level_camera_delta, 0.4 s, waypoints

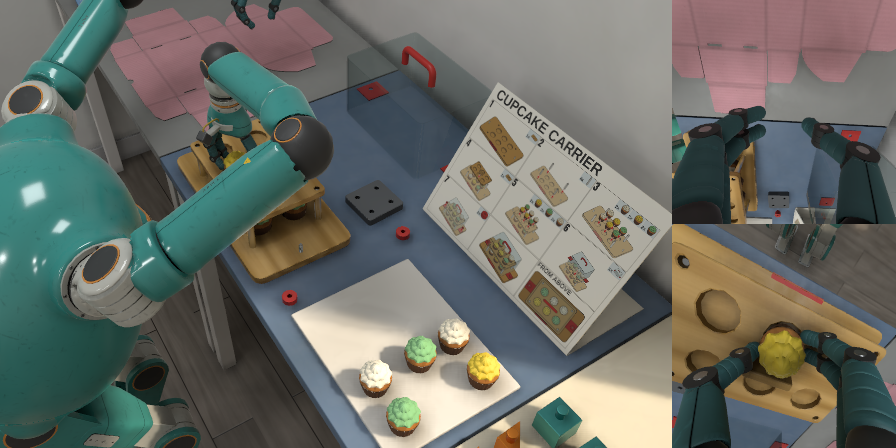R -207 918 1033, -1 100 1, -86 -1 50, 42, tips 0 -33 145, 12 26 147, -12 26 147. L -183 842 1456, 0 100 0, 86 1 52, 39, tips 0 28 145, 12 -28 147, -12 -28 147. Base. Camera 1044, -1 73 69, 100 1 0

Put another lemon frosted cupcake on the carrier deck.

R500489500500500500525t500487500i500517500m500517500 L500500500t500500500i500500500m500500500
